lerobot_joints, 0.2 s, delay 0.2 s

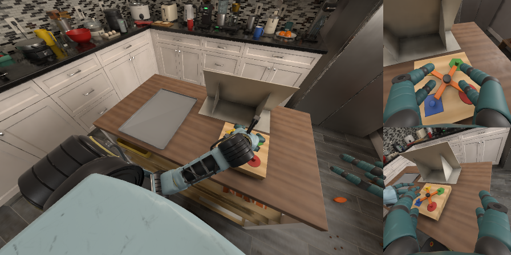R joints -15 60 26 133 -91 55 -87, 463 -239 1113, 64 60 -47, 53 -79 -29, 112, tips 19 -66 131, 19 66 131, -19 66 131, -19 -66 131. L joints 8 -1 -40 126 -25 -87 118, 485 29 1016, 81 -7 -59, -8 -100 0, 45, tips 19 30 131, 19 -31 131, -19 -30 131, -19 31 131. Torso joints 738. Base. Head 35 51. Camera 115 42 1433, 51 36 -78, 57 -82 0
{"right_j1.pos": -15.3, "right_j2.pos": 59.7, "right_j3.pos": 25.8, "right_j4.pos": 133.0, "right_j5.pos": -91.3, "right_j6.pos": 55.1, "right_j7.pos": -87.3, "right_grip.pos": 100, "right_thumb_x.pos": 18.6, "right_thumb_y.pos": -65.8, "right_thumb_z.pos": 131.2, "right_index_x.pos": 18.6, "right_index_y.pos": 65.7, "right_index_z.pos": 131.2, "right_middle_x.pos": -18.6, "right_middle_y.pos": 65.7, "right_middle_z.pos": 131.2, "right_ring_x.pos": -18.6, "right_ring_y.pos": -65.7, "right_ring_z.pos": 131.2, "left_j1.pos": 8.4, "left_j2.pos": -1.4, "left_j3.pos": -40.4, "left_j4.pos": 126.0, "left_j5.pos": -25.1, "left_j6.pos": -86.9, "left_j7.pos": 118.0, "left_grip.pos": 40, "left_thumb_x.pos": 18.6, "left_thumb_y.pos": 30.5, "left_thumb_z.pos": 131.4, "left_index_x.pos": 18.6, "left_index_y.pos": -30.5, "left_index_z.pos": 131.1, "left_middle_x.pos": -18.6, "left_middle_y.pos": -30.1, "left_middle_z.pos": 131.5, "left_ring_x.pos": -18.6, "left_ring_y.pos": 30.6, "left_ring_z.pos": 131.3, "t1.pos": 738.0, "forward.pos": 0.0, "left.pos": 0.0, "turn_left.pos": 0.0, "pan.pos": 35.1, "tilt.pos": 51.0}

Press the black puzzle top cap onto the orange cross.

{"right_j1.pos": -15.3, "right_j2.pos": 59.8, "right_j3.pos": 25.6, "right_j4.pos": 133.0, "right_j5.pos": -91.4, "right_j6.pos": 55.0, "right_j7.pos": -87.4, "right_grip.pos": 100, "right_thumb_x.pos": 18.6, "right_thumb_y.pos": -65.8, "right_thumb_z.pos": 131.2, "right_index_x.pos": 18.6, "right_index_y.pos": 65.7, "right_index_z.pos": 131.2, "right_middle_x.pos": -18.6, "right_middle_y.pos": 65.7, "right_middle_z.pos": 131.2, "right_ring_x.pos": -18.6, "right_ring_y.pos": -65.7, "right_ring_z.pos": 131.2, "left_j1.pos": 8.1, "left_j2.pos": -3.0, "left_j3.pos": -44.5, "left_j4.pos": 134.7, "left_j5.pos": -29.0, "left_j6.pos": -96.7, "left_j7.pos": 115.7, "left_grip.pos": 40, "left_thumb_x.pos": 18.6, "left_thumb_y.pos": 30.3, "left_thumb_z.pos": 131.4, "left_index_x.pos": 18.6, "left_index_y.pos": -30.3, "left_index_z.pos": 131.1, "left_middle_x.pos": -18.6, "left_middle_y.pos": -30.1, "left_middle_z.pos": 131.5, "left_ring_x.pos": -18.6, "left_ring_y.pos": 31.4, "left_ring_z.pos": 131.6, "t1.pos": 738.7, "forward.pos": 0.0, "left.pos": 0.0, "turn_left.pos": 0.0, "pan.pos": 35.0, "tilt.pos": 51.0}
